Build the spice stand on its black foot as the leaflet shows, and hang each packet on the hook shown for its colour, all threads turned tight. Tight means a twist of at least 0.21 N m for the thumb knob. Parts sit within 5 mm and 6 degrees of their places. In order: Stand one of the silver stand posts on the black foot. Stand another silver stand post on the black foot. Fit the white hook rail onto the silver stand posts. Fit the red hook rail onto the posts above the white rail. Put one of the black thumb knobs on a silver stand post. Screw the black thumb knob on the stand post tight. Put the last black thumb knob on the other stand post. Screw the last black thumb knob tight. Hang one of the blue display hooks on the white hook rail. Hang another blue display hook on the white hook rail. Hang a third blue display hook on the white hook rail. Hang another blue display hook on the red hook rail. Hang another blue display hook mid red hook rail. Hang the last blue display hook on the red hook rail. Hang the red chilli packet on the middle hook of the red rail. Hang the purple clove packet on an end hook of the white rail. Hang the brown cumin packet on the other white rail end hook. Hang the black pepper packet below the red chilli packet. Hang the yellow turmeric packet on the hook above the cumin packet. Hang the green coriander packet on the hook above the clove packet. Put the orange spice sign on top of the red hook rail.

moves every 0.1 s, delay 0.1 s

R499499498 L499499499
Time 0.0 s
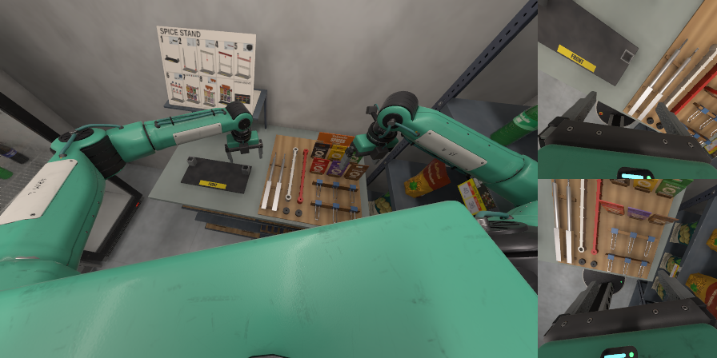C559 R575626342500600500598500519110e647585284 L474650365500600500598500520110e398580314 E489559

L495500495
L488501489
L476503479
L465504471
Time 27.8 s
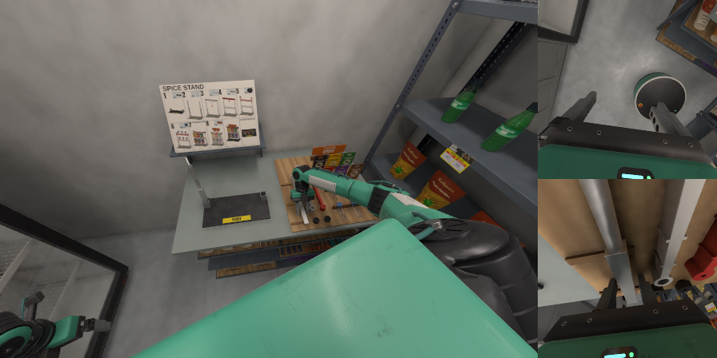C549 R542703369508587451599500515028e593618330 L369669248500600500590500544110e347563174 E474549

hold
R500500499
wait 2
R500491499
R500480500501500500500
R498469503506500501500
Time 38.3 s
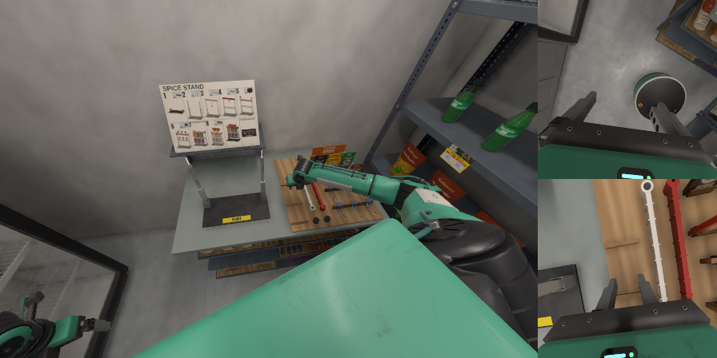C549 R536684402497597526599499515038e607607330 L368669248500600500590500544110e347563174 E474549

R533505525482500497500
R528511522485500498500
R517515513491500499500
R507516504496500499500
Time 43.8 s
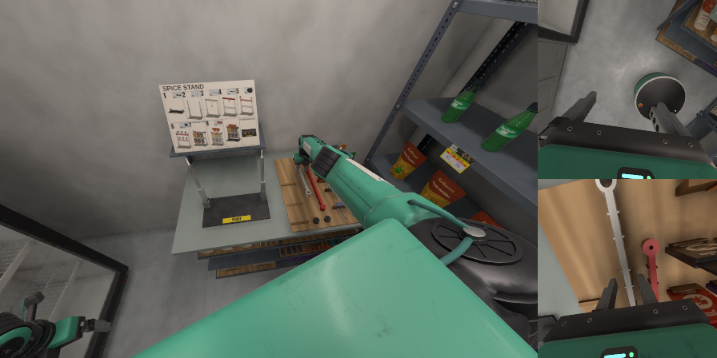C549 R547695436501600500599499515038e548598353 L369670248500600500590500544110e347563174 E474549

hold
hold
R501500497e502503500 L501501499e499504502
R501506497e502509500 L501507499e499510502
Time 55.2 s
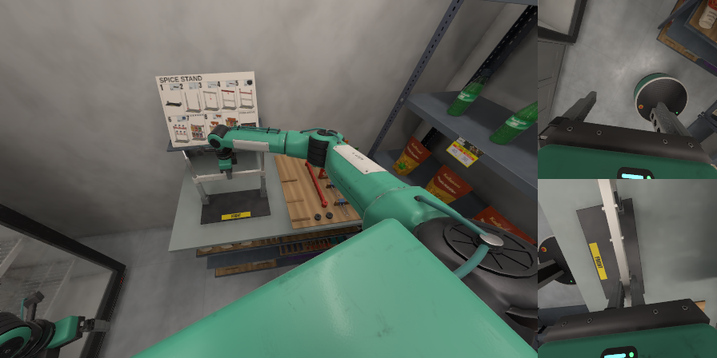C549 R454654388500600501485499599011e542587356 L369669248500600500590500544110e348563173 E474549

R501505499
hold
hold
hold
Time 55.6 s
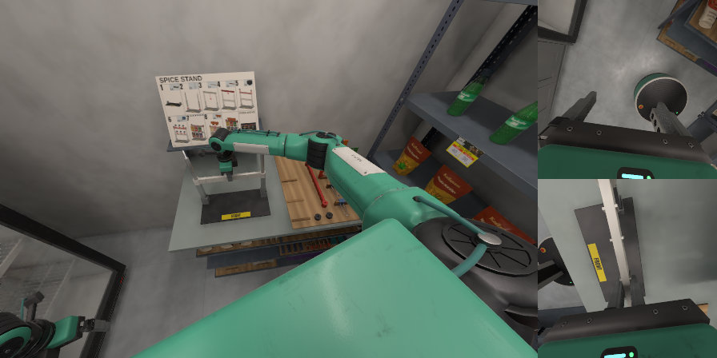C549 R454656389500600501485499599011e541588356 L369669248500600500590500544110e348563173 E474549

R502499500
R502499500500500500519
hold
R501499499
hold
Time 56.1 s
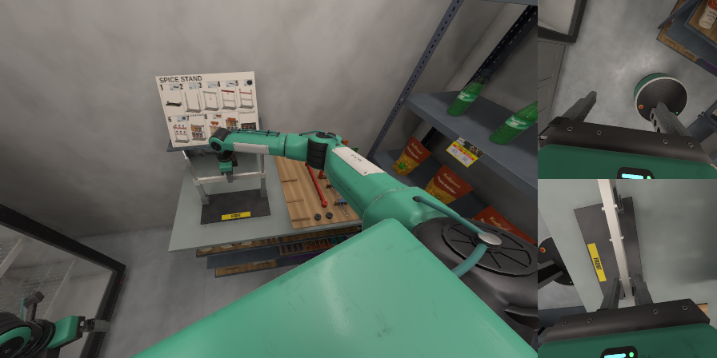C549 R454656389500600501485499599030e541588356 L369669248500600500590500544110e348563173 E474549

R501498499
R502490499
R502481496
R504473484
R507471470500500500506
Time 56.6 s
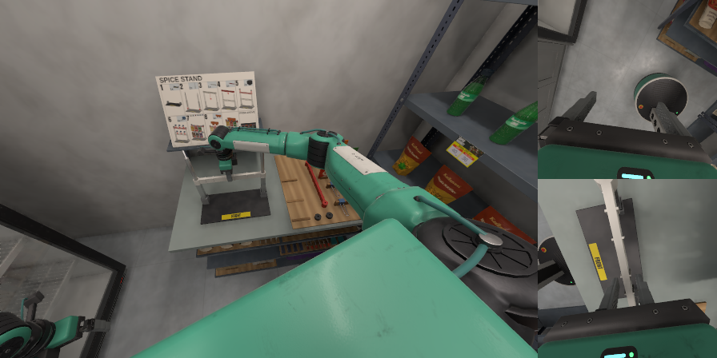C549 R454652387500600501485499599030e543586357 L369669248500600500590500544110e348563173 E474549

R514476458500502500500e522495503
R522485454500505500500e528498502
R535498466500510501500e539504499
R547507483500516502500e548507496
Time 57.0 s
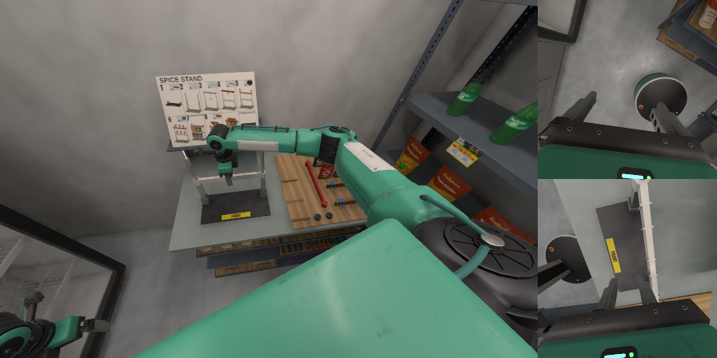C549 R460643371499600502490498599036e556585358 L369669248500600500590500544110e348563174 E474549

R554513498501519502500e553507493
R555515503501520502500e552506490
R553515505501520502500e552505487
R553515505501520502500e550502485
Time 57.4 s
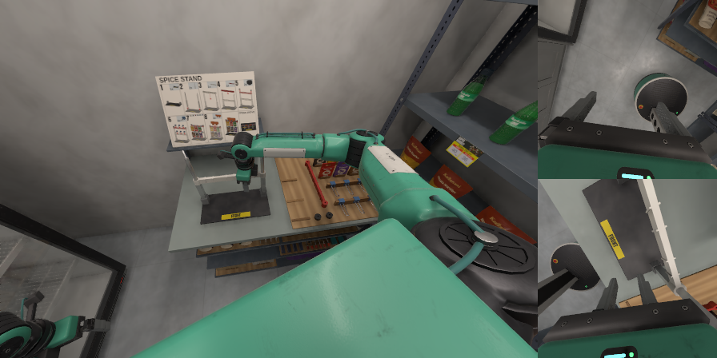C549 R481649370497600504517497598036e578587354 L369669248500600500590500544110e347563173 E474549

R553516505502519502500
R553515505502519502500
R553515506502519503500
R553515507502520503500
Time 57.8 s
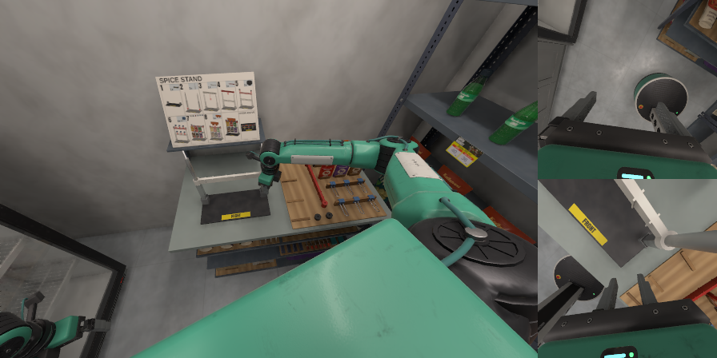C549 R503656373495600508544495590036e598588346 L369670248500600500590500544110e347563174 E474549

R552515509502520502500
R551514512501519502500
R548514516501519502500
R546514520502520502500e524490485
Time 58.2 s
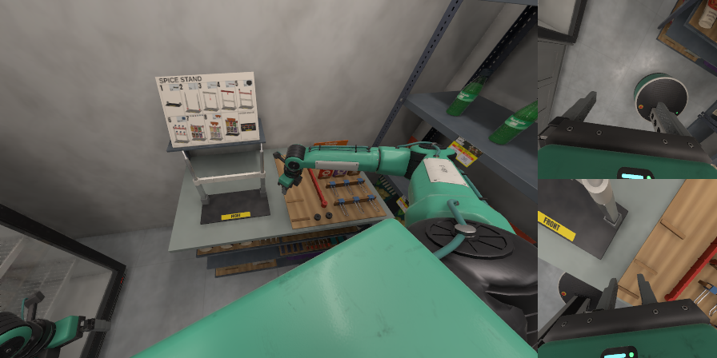C549 R524662378494599512567495574036e613585337 L368669248500600500590500544110e347563174 E474549

R544513524502520502500
R543512528502519502500
R541512532502519502500
R540512535502519503500
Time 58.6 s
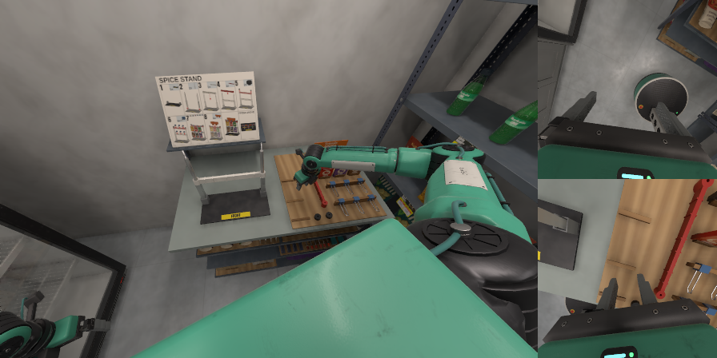C549 R542668389495599516585496552036e620582333 L368669249500600500590500544110e347563174 E474549

R539512537502520503500
R538512538503519502500
R533517535502517502500
R527521530502515502500
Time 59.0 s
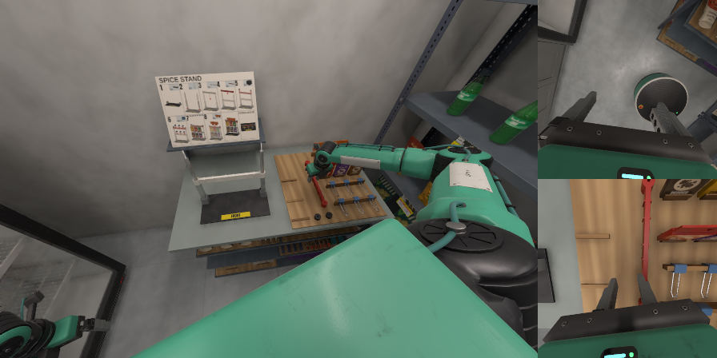C549 R558673405496598520596499527036e620584332 L368669248500600500590500544110e347563174 E474549

R517522519501509501500
R507519508501503500500e491507505
R501510501
R500502499
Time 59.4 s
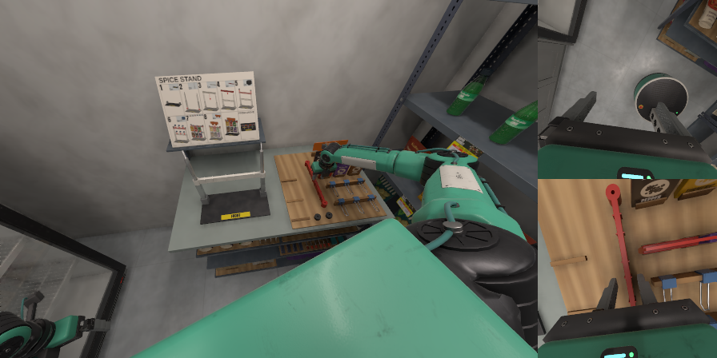C549 R564682412497598521599500516036e617587333 L368669248500600499590500544110e347563173 E474549

hold
hold
hold
hold
R499500499
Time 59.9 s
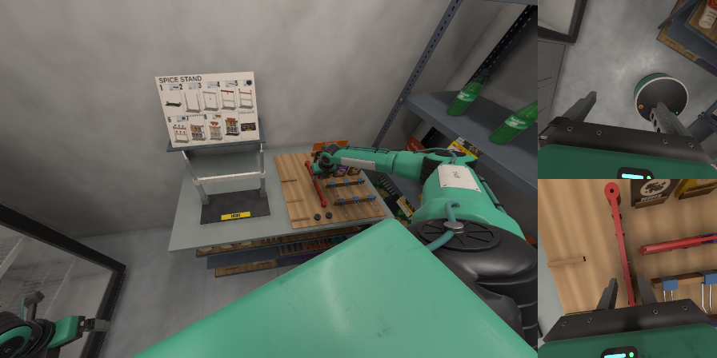C549 R564682412497598522599500516036e617587333 L368669248500600499590500544110e347563174 E474549

R498499499
hold
hold
hold
R500508502500501500500
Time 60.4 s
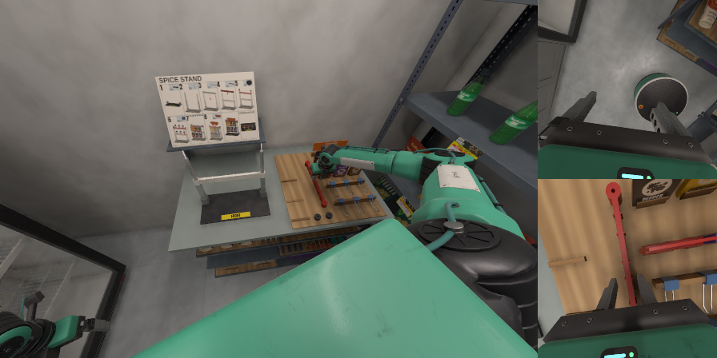C549 R563682412497598522599500516036e617587333 L368669248500600500590500544110e347563174 E474549

R500517506501501500500
R500522507
R500521507
R500518505
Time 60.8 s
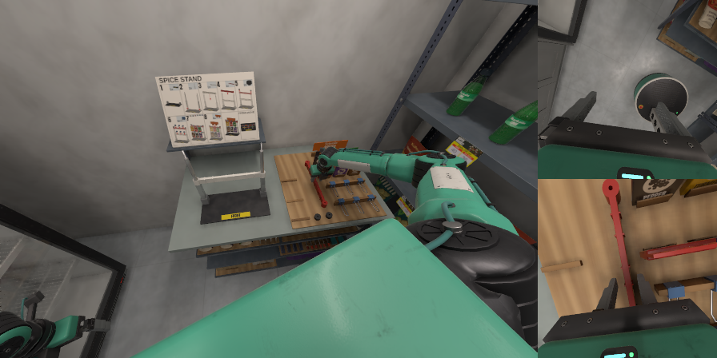C549 R563689414497597522599500515036e612592335 L368669248500600499590500544110e347563174 E474549

R500514503
R501507501
hold
R501499499501500499500
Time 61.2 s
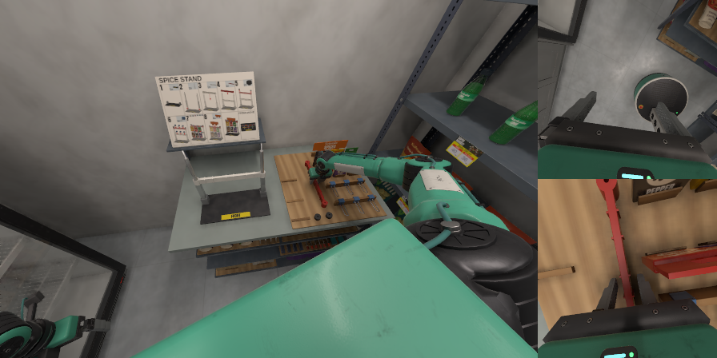C549 R563695415497597522599500515036e610594335 L368669248500600500590500544110e347563174 E474549

R501499499501500499464
hold
R500499500
hold
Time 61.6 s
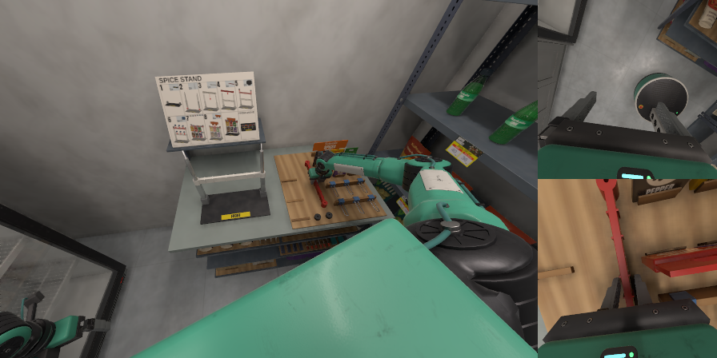C549 R563695415498597523599499515015e610594336 L368669248500600500590500544110e347563174 E474549

hold
hold
R500489499
R500478498
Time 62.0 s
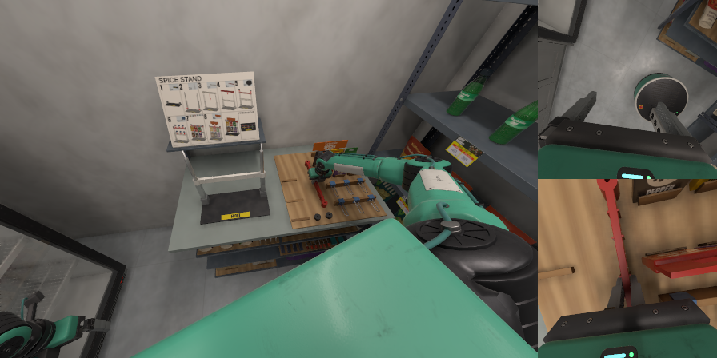C549 R563694415498597523599499515012e610594335 L368669248500600499590500544110e347563174 E474549

R498462497500498500500
R494452493500495501500
R488445488500489501500e517475496
R483445483500484500500e515474497
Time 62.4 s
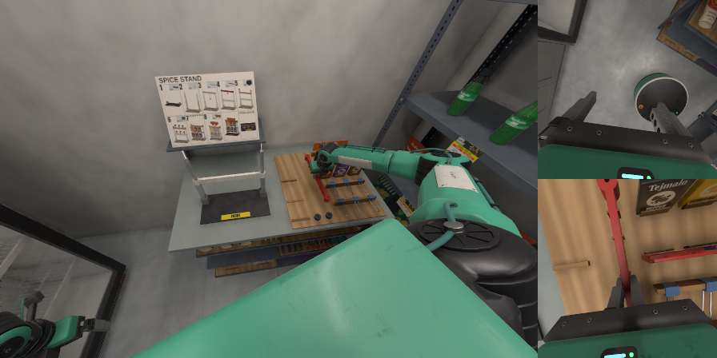C549 R561679414496597523598499520012e615588334 L368669248500600499590500544110e347563173 E474549

R480446481499482500500
R480447481499482500500
R480447481500482500500
R480446481500482500500
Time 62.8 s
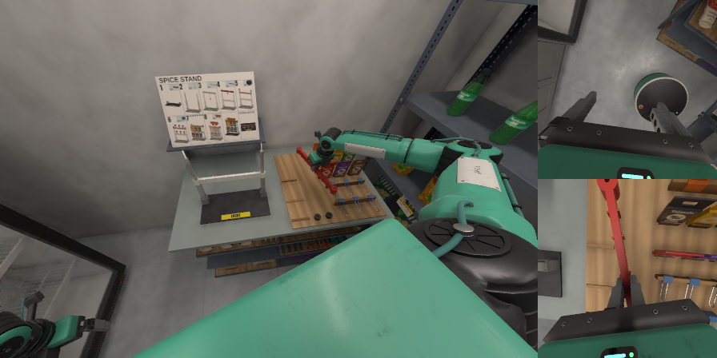C549 R554657407491597521590499544012e622578332 L368669248500600499590500544110e347563174 E474549

R479446480499482501500
R480446480499482501500
R480446480500481500500
R480447481500481500500
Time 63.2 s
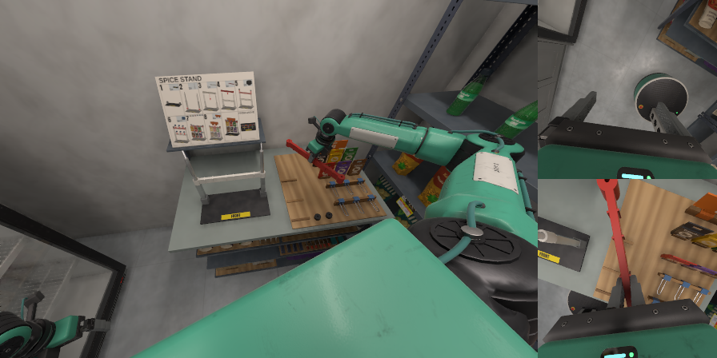C549 R544632398485597517573499568012e625571330 L368669248500600499590500544110e347563174 E474549

R480447481500482500500e496489506
R479447481500482500500e494489508
R478448481500481500500e490491511
R476450483499480501500e485493515
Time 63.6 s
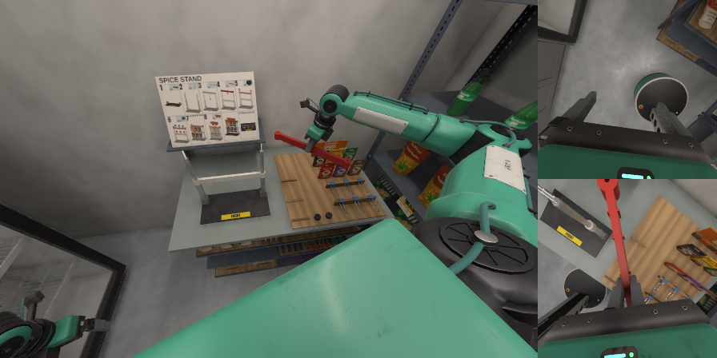C549 R537613391482597513556499583012e625567332 L368669248500600500590500544110e347563174 E474549

R471457488499480501500
R465466494500480500500
R458478501500480500500
R453487507500480500500
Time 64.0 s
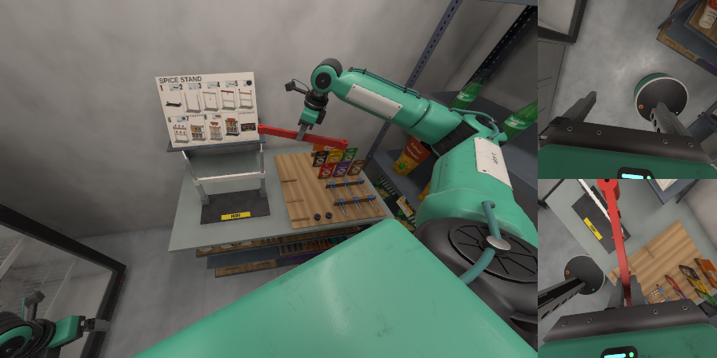C549 R521596388479598506526500597012e613566342 L368669249500600499590500544110e347563174 E474549

R449498512500481501500
R448504516500482501500
R448508518500482501500e448504525
R450509517501484500500e447502522
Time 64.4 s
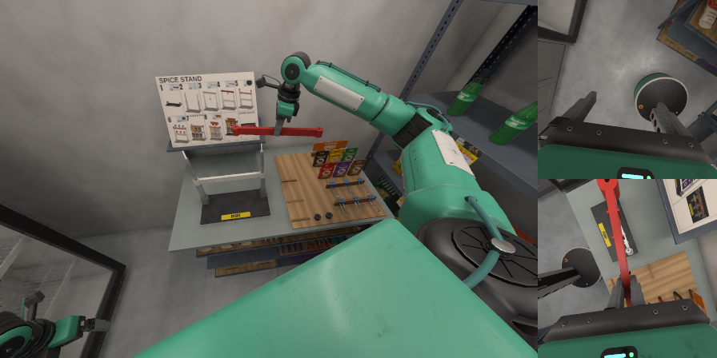C549 R499597394478598499498501600012e593568353 L369669248500600499590500544110e347563174 E474549

R456511513501488500500e454504516
R464512508501493501500e463505511
R474512503501497501500e474503507
R482510500e482504504
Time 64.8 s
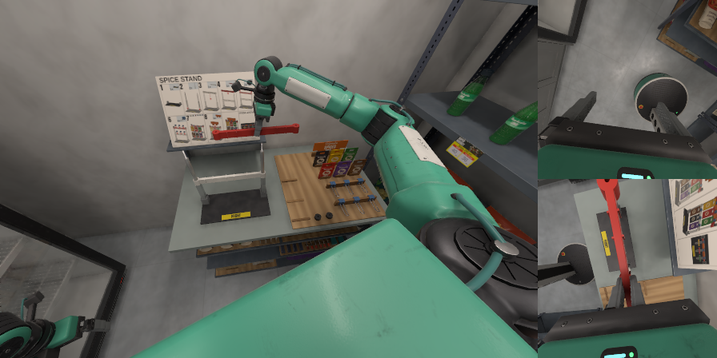C549 R483602398478598497485500599012e578569358 L369669248500600499590500544110e348563173 E474549

R492505500
hold
R502499500500500500500
R502499499
R500499498
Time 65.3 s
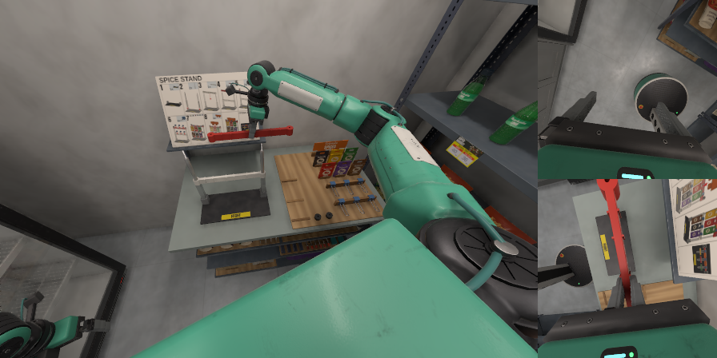C549 R481604398478598497485500599012e575570359 L369669248500600500590500544110e347563173 E474549

R494499497
R487499495
R478499491
R470499488
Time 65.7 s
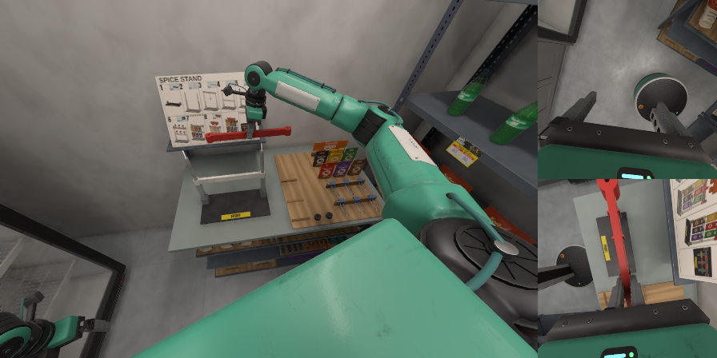C549 R478604397478598497485500599012e573570359 L369669248500600500590500544110e347563173 E474549

R465500487
R464500487
R465499487
R469499488
